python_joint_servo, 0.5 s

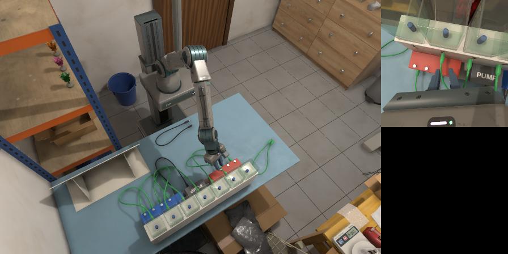R joints -5 40 -19 92 45 33 -59, 701 -55 148, 41 12 -90, 29 -96 0, 20. Torso joints 510. Base. Camera 1020 -444 1266, -45 29 -84, 52 85 2
arm.servo_j([-0.080, 0.702, -0.331, 1.614, 0.780, 0.571, -1.036])
arm.gripper.move(0.020)
torso.move(0.510)
base.move(0.000, 0.000, 0.000)

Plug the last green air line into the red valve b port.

arm.servo_j([-0.150, 0.726, -0.146, 1.590, 0.714, 0.633, -1.327])
torso.move(0.509)
